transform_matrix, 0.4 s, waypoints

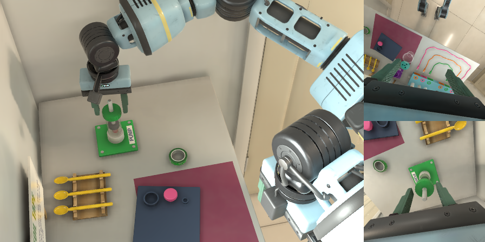R 550 -551 125, -1 1 -100, 94 -33 -1, 56. L 432 -17 367, 0 0 -100, 0 100 0, 110. Base. Camera 724 257 1087, -25 -57 -78, -91 41 -1
right matrix: 0.328 0.945 -0.006 0.550 0.945 -0.328 0.007 -0.551 0.004 -0.008 -1.000 0.125; gripper: 0.056
left matrix: -1.000 -0.001 0.000 0.432 -0.001 1.000 -0.001 -0.017 0.000 -0.001 -1.000 0.367; gripper: 0.110
base: 0.000 0.000 0.000

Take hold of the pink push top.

right matrix: 0.134 0.991 -0.006 0.540 0.991 -0.134 0.005 -0.512 0.005 -0.006 -1.000 0.168; gripper: 0.048
